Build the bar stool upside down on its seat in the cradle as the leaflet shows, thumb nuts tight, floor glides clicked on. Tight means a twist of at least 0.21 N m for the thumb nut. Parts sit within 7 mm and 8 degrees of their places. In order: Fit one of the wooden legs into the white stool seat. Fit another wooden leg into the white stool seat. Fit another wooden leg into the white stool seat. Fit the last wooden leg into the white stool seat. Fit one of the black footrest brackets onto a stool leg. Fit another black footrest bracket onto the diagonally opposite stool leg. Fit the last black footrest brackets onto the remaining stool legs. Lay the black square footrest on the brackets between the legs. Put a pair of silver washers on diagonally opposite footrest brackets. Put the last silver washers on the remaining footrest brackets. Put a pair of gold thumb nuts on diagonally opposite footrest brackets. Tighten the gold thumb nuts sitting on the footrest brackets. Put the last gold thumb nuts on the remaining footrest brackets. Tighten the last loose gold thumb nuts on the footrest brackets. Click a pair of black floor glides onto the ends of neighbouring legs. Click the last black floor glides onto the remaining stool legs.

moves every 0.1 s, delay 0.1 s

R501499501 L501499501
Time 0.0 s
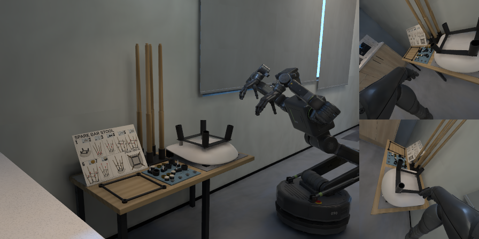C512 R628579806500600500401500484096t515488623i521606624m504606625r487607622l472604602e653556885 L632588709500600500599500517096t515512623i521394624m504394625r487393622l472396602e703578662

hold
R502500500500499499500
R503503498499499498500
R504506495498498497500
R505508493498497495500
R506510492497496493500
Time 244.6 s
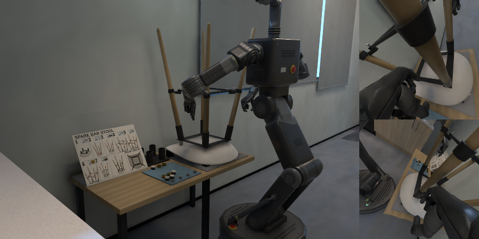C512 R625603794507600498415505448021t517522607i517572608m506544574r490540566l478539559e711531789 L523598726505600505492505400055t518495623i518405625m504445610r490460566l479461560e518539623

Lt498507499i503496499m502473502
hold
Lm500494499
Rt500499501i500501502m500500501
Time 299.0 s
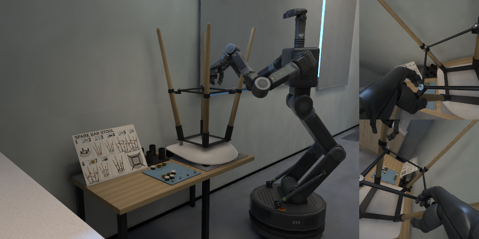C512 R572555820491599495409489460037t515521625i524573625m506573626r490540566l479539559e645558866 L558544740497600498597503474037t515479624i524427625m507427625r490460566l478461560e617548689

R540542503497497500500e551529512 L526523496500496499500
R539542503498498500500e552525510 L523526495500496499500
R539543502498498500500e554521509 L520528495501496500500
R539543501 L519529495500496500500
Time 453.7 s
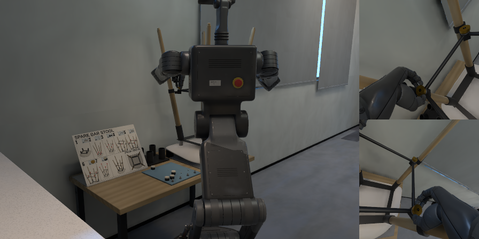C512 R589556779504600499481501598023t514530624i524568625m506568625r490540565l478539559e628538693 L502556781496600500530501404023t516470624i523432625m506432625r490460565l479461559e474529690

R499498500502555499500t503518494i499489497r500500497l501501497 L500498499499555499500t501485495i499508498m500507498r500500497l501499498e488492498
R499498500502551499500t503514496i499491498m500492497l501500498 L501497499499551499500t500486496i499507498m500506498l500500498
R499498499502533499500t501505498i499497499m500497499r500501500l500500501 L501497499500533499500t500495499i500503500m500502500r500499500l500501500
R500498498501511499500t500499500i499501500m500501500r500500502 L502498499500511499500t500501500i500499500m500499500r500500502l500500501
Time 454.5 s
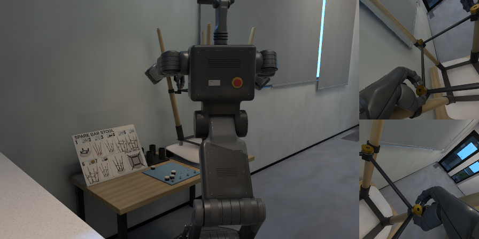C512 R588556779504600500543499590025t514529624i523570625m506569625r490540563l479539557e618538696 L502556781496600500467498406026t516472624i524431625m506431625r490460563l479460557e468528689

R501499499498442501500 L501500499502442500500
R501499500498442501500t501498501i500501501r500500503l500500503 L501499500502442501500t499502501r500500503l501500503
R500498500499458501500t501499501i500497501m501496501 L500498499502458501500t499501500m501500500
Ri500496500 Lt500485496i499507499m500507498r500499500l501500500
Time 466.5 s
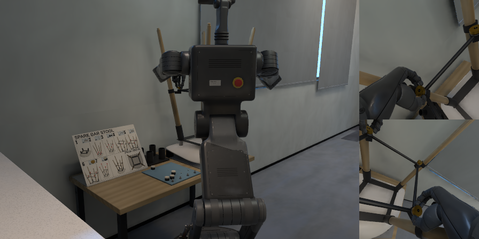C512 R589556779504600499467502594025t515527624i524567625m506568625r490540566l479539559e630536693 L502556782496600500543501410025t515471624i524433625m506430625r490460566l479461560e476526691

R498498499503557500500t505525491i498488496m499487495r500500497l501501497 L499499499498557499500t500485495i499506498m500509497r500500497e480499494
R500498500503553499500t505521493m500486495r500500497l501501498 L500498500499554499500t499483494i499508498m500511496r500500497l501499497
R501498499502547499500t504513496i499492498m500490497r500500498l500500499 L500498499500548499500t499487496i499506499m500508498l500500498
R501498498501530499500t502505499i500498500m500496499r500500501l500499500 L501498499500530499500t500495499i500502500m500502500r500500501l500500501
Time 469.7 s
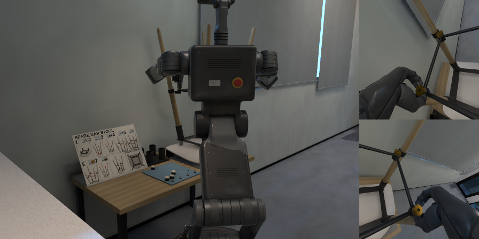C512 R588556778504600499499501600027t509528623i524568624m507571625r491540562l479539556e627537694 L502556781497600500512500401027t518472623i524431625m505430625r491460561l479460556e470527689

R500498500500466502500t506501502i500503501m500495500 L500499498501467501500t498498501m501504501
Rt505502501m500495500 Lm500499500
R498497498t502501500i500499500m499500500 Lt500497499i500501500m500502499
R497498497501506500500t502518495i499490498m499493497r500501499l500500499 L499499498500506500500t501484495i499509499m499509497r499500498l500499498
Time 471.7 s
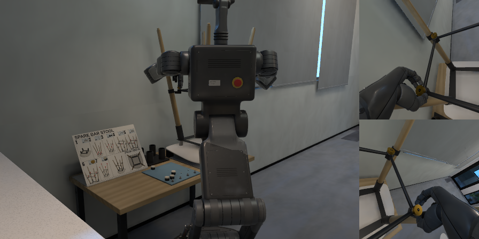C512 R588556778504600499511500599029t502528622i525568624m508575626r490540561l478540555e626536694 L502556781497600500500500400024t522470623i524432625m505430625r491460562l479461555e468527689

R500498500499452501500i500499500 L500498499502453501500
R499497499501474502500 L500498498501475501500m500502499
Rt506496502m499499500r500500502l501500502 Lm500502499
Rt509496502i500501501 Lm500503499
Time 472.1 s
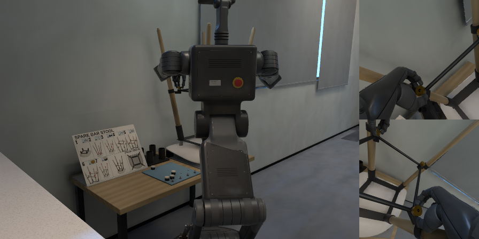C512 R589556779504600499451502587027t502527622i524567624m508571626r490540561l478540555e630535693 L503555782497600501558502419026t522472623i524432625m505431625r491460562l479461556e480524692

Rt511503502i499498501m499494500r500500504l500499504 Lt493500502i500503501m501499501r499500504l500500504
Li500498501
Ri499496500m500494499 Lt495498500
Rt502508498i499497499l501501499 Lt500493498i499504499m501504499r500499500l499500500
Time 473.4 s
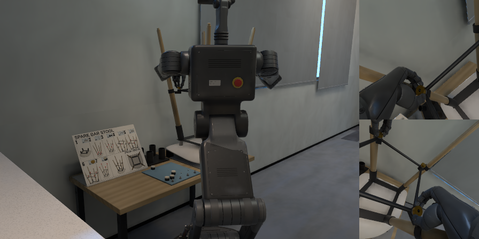C512 R588556779503600500450501587021t514529624i524563625m507567625r490540559l479540554e631535693 L502555781496600500559502419020t516468624i523434625m505433625r490460560l479460554e481524692

Rt501511497m500494498 L499499498t500485495i499509498m500509497r500499498l500499498
Rr500501499l500501499 L498500498t500486496i499508498m500508497
Rt500510497i500498499l500501499 Lr500499499l500499499
Rr499501499 Lt500485495
Li498508498r500499499
Rt500512497i499496500m500493498r500501499
R500498499500503499500t500514496i499496499m500492497r500502499 L499499498500503500500t500484494i498509497r499498499
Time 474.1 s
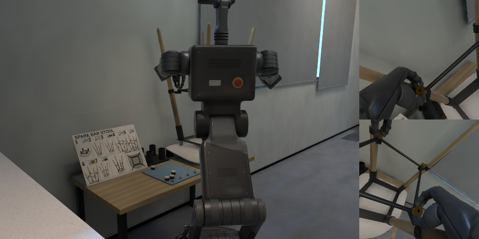C512 R588556779503600500450501587021t514529624i524564624m507567625r490541556l478542551e631535693 L502556781496600500559502419021t516469624i524434625m506433625r490458556l478459551e480524692

R500499499500520499500 L499500499499520500500t500483494m500509497
R499499499501536500500m499492497 L498500499499536500500t500482494i499510497
R499498499502530500500t502515496i499495499m499491497 L498499498499530500500t499479493i499512497m500510497
Rt506516496m499488496 Lt495477491i499513496m500509496
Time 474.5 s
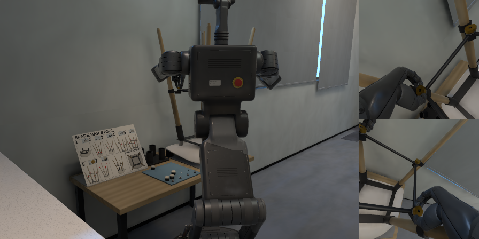C512 R588556779503600500473501596021t510530624i524563624m507568626r490543556l478542551e630536693 L502556781496600500537501407021t520469624i524433625m506434625r489457556l478458551e474526691

Rt509517496 Li498514496m500508497
Rt510516496 Lt491479492
Rt510515496i499498499m498491497
R502499499t505508499i500499500m499495499 Lt495490497i500507499m500504499
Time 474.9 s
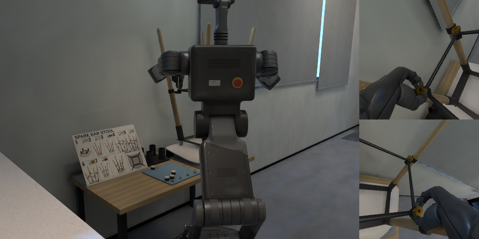C512 R588556779503600500483500599021t508529624i524562624m507568626r490543556l478542551e629537693 L501556781496600500527501404021t521469624i523433626m506435625r489457556l478458551e472527690

Rt499500500i500499500m500499500 L501500499500500499500t501500500i501500500m500501500
R502499499499500500500t499499500i500501500m501501500 Lt501501500i500499500m500499500
R502499499499499500500t500499500i499502500m500501500 L501500499500499500500t500501500i500499500m500498500
R502499499499488500500t501498500i499503500m500502500e504495500 L501499499501489500500t499502500i500498500m500497500
R501499499499470500500t501497500i500503500m500502500 L501499499501471500500t499502500i500497500
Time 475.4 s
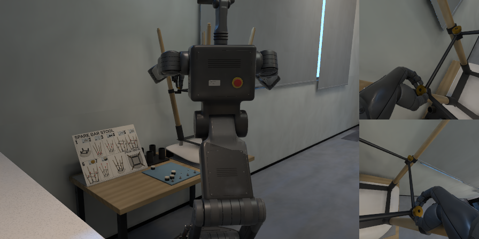C512 R588556779503600500482501598025t507527624i524563625m508570626r490543556l478542551e629537693 L501556781497600500529501404025t523471624i524431626m506433625r489457556l478458551e472527690

R501499499499467500500t508502500i500501500m499497499r500497510l501497509 L501498499501468500500t494491498i499507498m501505498r501503509l501502508
Rt508512498i500496499m498492497r500497509l501498508 L502498498501481501500t496477493i498515496m500512496r501503507l501502506
R499498498t507524494i499490498m498487496r500499504l500499504 Lt499465484i498521493m500519492r500501503l501500502
Rt505532488i498485495m499486494r500501497l500500498 L499498498500501500500t502469486i498517495r500500497l501499498
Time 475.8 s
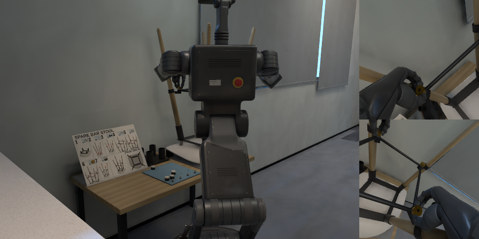C512 R589556779504600499451502587023t513529624i524565625m506567625r490540564l479539558e631534693 L502556781496600500558502419020t518468623i523434625m506433625r490460563l479460557e480525692

R498498498501512500500t503524492i498488497m500489496r500500497l501500497 L499498498500513500500i498516495m499518493
R498498498501533500500t503521493i498490497m500490496r500500497 L499498498499533500500t501471487r500500497l500500498
R498498498502549500500r500500497l501501498 L499498498498549500500t500473488i498515495m499516493r500499497l500500498e465506491
R499498499502556500500t506516495i498493498m499492497l500501498 L499498498498557499500t497476491i498514496m500512495l500500498
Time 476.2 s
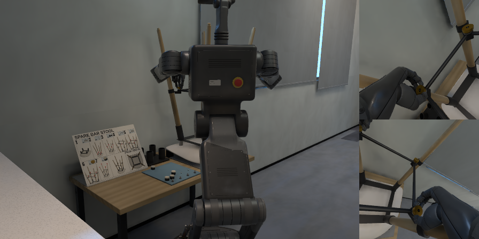C512 R588556779503600499478502597020t508530624i524563625m507568625r490541560l479539555e631535693 L502556781496600500533501406017t524467623i524434625m505436624r490459559l479460554e475526691

R500498499502556500500t511515496i498495498r500501497l500500498 L501498498498557499500t491481493i499512497m501508497l500499498
R502498499502553499500t515514497l500501498 L502497498499553499500t487486495m502506498r499499499e494493500
R500498498502546499500t511509499i499496499m500494498 L503497498499546499500t491493498i499507498m501504499
R501498498501529499500t502503500i500498500m500497500r500500501l500500501 L503497498500529499500t496498500i499502500m500501500r501500500l500501500
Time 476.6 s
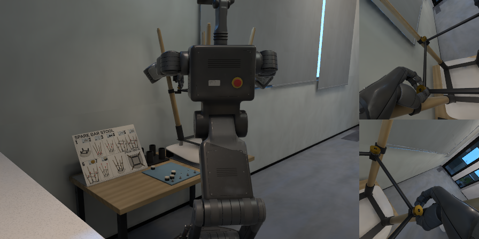C512 R588556779503600500550498587020t509531623i524563625m506570625r490542557l479540552e620535696 L501556782496600500460498408014t530464622i524434625m504437624r490458557l478459552e466526689

Rt495500499i500501500m500499499 Lt498501500i500498500m500500499r501501501l500501501
R504498497500501500500t496499499i500502500m500499499r500499501 L500497497500501500500t500502500i500496500m500500499
R503499497499494500500t497498499i500503500m500500499 L500498497500494500500t500502500i500496500m500499499
R503499497498478500500t499497500i499502500m500501500 L500498498500477500500t499503500i500496500m500499499
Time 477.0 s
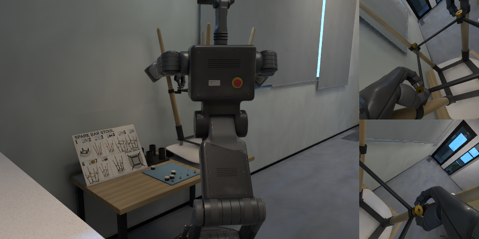C512 R588555779503600501563497578023t505530623i525565625m507571625r490541558l478540554e614534697 L502556781496600500446498416017t530465622i524432625m504434624r491459558l478460553e468525689

R502500498498461500500t499496500i499503500m500503500e532506492 L500499498501460500500t499504500i500496500m500498499
R502500498498448500500 L501499498502449500500i500499500m500498500
R501500498498443500500m500501500 L501499498502445500500
R500499499498441501500t504497501i500501500m500498500r500500502l500500502 L502499499502443500500
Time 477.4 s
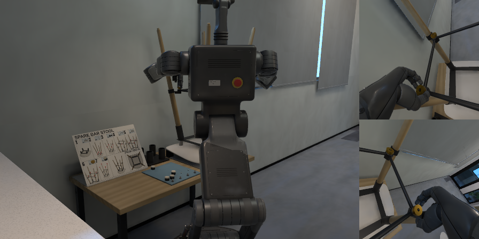C512 R588556778504600499513500599030t504526623i524569625m507574625r490541558l478540554e625536695 L501556781497600500498500400024t529469622i524429625m504431624r491459558l478460553e466526688

R500499500498443501500t511501502i499498500r500500508l501499506 L501499500502444501500t486504502i500501500m502499501r499501508l501501507
R500498500499462502500t510504501i499496500m500493500 L501499500501463501500t486502502i500506500m502505501
Ri500496500m500489500 Li500509501m502498501
R499498499501497501500t502505500i500496500m499495500l500500501 Lt496498501i500504500
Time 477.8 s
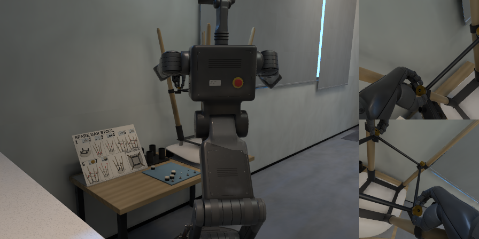C512 R589556779504600499452503587025t513527624i524566625m507569625r490540566l479539559e631534693 L502556782497600500557502418025t517472624i524433625m506431626r490460565l479461559e479524692

R498498498501501500500t501500500i500495500m499500499 Lt499497501i500499500
Rt502515496i499494498m499493497r500500499l500500499 L499499497500501500500t499500500i500504499m500501500
R499499498500503500500t504530489i498488496m499485494r500500497l500500497 L499499498500504500500t501487495i498513497m500509497r500500499l500500499
R500499499501517500500t504529489m500484494l501500497 L499500498499518500500t503471488i497520494m499516494r500500497l500500497
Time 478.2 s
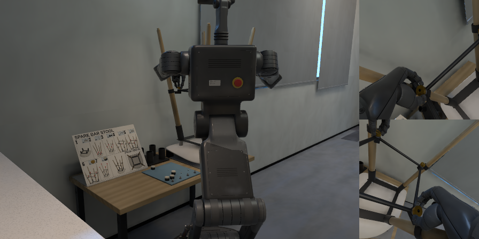C512 R588556779504600500452502588021t514529624i524563625m506567625r490541566l479539559e631535693 L502556781496600500557502418024t515471625i525434626m506430625r490460566l479461560e480524692

R499498499501534500500t504529488i498488495m500484493r500500497 L499499498499534500500t505461480i496525490m499520491
R500498499502545500500t506532486i498487495m499482492r500500497l501501497 L499499498499545499500t504461480r500500497l501500497
R500498499502550500500t509534485i497487495m498479491 L499499498498550499500i495525490m500517493r500500497
R501498499502551500500t513533485r500500497l500500498 L500499498498551500500t496464482m500514494l501499498
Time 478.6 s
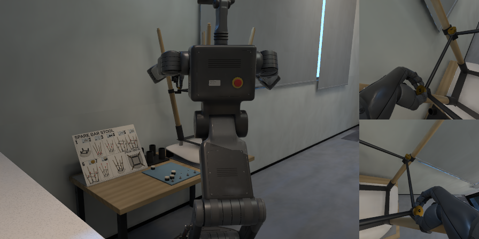C512 R588556779503600500497500600018t506531623i525560624m506568626r490540561l479540555e629536693 L501556781496600500513500401017t524467623i525435626m505436623r490460562l479461556e471527690

R502498499501550500500t514526491i497491497m500482493l500500498e467490511 L501498498499550500500t497473488i498521493m501509496r500500498l500500498
R504497498501534499500t509509499i499498500m500493498r499500500l501500500 L501498498500534499500t494490497i503511497m501503499r500500501l500501500
R505497497500516499500t506498501i501503501m499500500r500500502l500500501 L502498497500516499500t494503501i504501500m501498500l500501501
Rt502498501i501505501m499500500 Lt493505502i501500500m500496501
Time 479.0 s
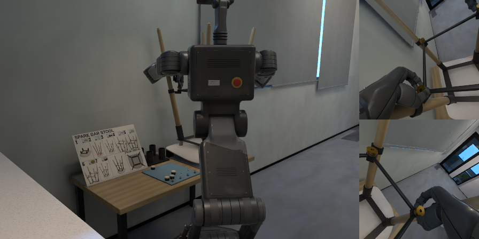C512 R586556779503600500549498587017t505533623i524557624m507571626r490540560l479540554e619535696 L501556782497600500460499408013t533464622i523433626m504440623r490460561l479461555e466526689

Rt500497500i501505500m499499499 Lt493505501i501499500m500495501
Rt500497500i500504500m499500499 Lt493504501m501495501
R502499498t501493500i499504500m499503499l501500501 Lt495506500i501497499m501493501r500500501l500500501
Rt505494501i499505500r500500502l500500502 Lt493506501m501494501r500500502l500500502
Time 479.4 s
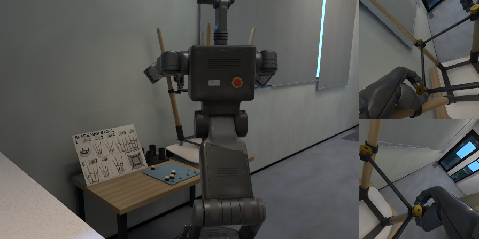C512 R588555779503600500552498586025t506529623i526565625m506572626r491540561l479540555e619534697 L502556781496600500458499409023t525470623i524431626m505433624r490460562l479461556e467526689

Rt507495501i498505500m501501500l500500503 Lt493505501i500498499m501495501r500500502
Rt506498501i498505500m501498500r500500502 Lt494503501m501499501r500500502l500500502
Rt504499501m500497500r499500502l500500502 Lt496502500m501502500r500500502
Ri500500501m500498500r499500502 Ll501500502
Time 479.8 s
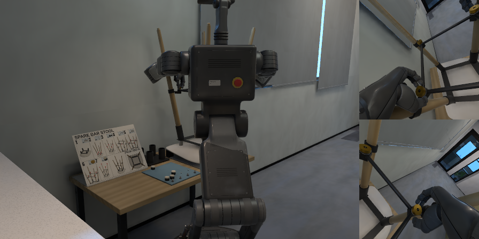C512 R588555778503600500552498586035t513523624i524572625m506573625r491540564l479540558e619534697 L502556781497600500458499409033t517476624i524429625m506428625r490460564l478461558e467526689

Rm500499500r500500502l500500501 Lm500501500r500500502
Rt501500500i500498500 Lt499500500
hold
hold
R500487499 L500491498
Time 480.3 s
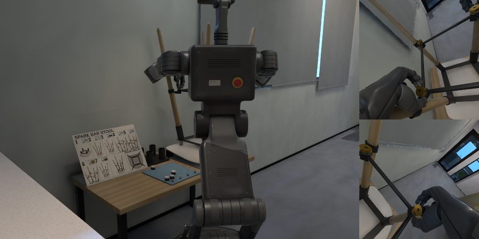C512 R588555779503600500551499586034t515523625i524571625m506571625r490540566l479540559e618534697 L502556781497600500458499409033t515477624i524429625m506429625r490460566l479461560e467526689

R500475498t500498500i500503500m500502500 L500484498t500503500i500498500m500497500
R499469493501497500500 L500478499
R498474485500493501500i500502500 L501478498m500498500
R498485476500488502500 L502478492500499500500
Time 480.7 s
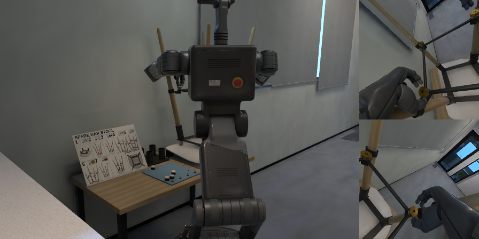C512 R588548778503600500550498587037t515521625i524573625m506573625r490540566l479540559e618531698 L501551781497600500458499409037t515479624i524427625m506427625r490460566l479461560e467524689

R497496468500484502500 L503481485500498500500
R496504463500481502500 L503489476501497500500e480505492
R495507462500480502500 L505498469501496499500
R494511462499481503500e527519483 L505506465500495499500
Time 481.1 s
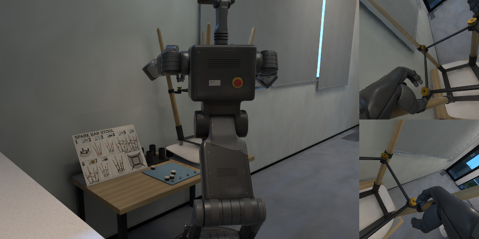C512 R586545767501600501531499595038t514521625i524573625m506573625r490540566l479540559e627536694 L503544776497600501460499408038t515480624i524427625m506427625r490460566l479461560e463523688

R494515462499481503500 L506509465500495499500
R495519462498480503500 L506513467501496499500
R495524461498480502500 L506516468501496499500
R494528460499481502500 L505518469501496499500
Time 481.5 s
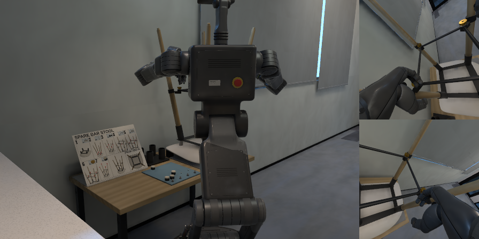C512 R584551751497600500504500600038t514521625i524573625m506573625r490540566l479540559e638544686 L505548763498600502466501406038t515480624i524427625m506427625r490460566l479461560e453530682

R494533459499481502500 L505521471500496499500
R494538460498482502500 L505524473500496498500
R495540462498484501500 L505525476501496498500
R494542463498485501500 L505527477502496499500
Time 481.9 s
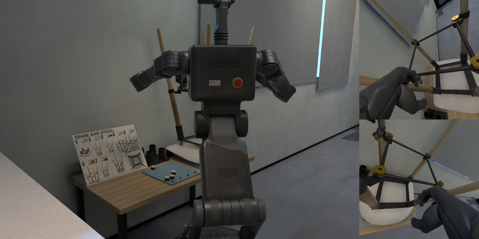C512 R581564735495600498478501598038t514521625i524573625m506573625r490540566l479540559e647553675 L507556751499600503472503404038t515480624i524427625m506427625r490460566l479461560e448538675

R494541463499485501500 L505527477502496499500
R493541462499484500500 L505527476501497499500
R493541461499484500500 L505526476501497499500
R492540461499485500500 L505525476501496499500
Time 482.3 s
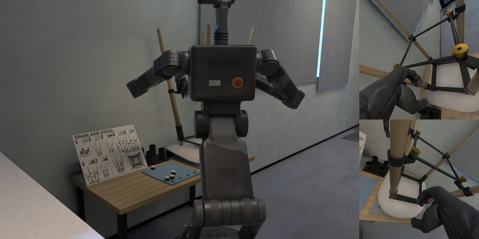C512 R579581720495600495457502590038t514521625i524573625m506573625r490540566l479540559e654560662 L509567742501600506477506403038t515480624i524427625m506427625r490460566l479461560e444546669

R492538462499485501500 L506523477502496498500
R492533465499487501500 L505519480501497499500
R493525471500489501500 L504514484501498499500e496507491
R495514483 L502508491
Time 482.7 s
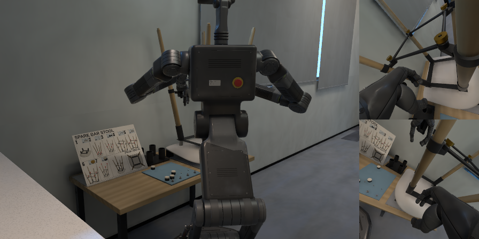C512 R576597705496600493439503580038t514521625i524573625m506573625r490540566l479540559e659563651 L511577733503600508482509402038t515480624i524427625m506427625r490460566l479461560e442552662

R498505494500498500500
Re502496502
hold
R501499500
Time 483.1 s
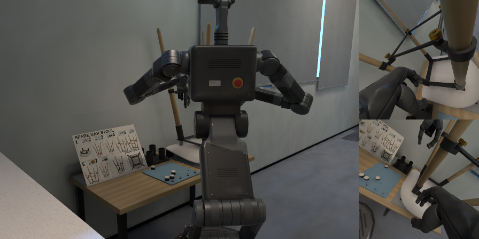C512 R574601701496600493435503576038t514521625i524573625m506573625r490540566l479540559e660563648 L512579731503600509483509402038t515480624i524427625m506427625r490460566l479461560e441553661

hold
hold
hold
L500499500
hold
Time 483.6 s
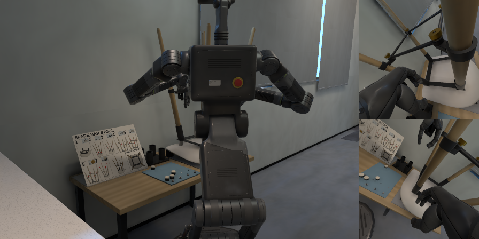C512 R574601701496600493435503576038t514521625i524573625m506573625r490540566l479540559e660563648 L512579731503600509483509402038t515480624i524427625m506427625r490460566l479461560e441553661

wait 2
B499503504
B496512516
B491525534
B487536550
